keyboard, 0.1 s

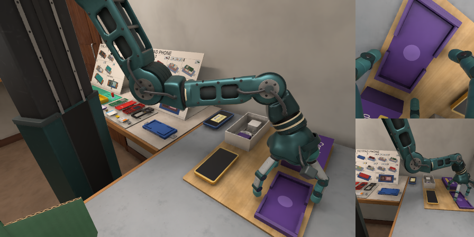R 230 385 338, -1 100 -1, -75 0 66, 124, tips 0 -70 153, 61 35 153, -61 35 153. Base. Camera 1276, -4 48 87, 100 7 0

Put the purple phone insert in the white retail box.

> f4
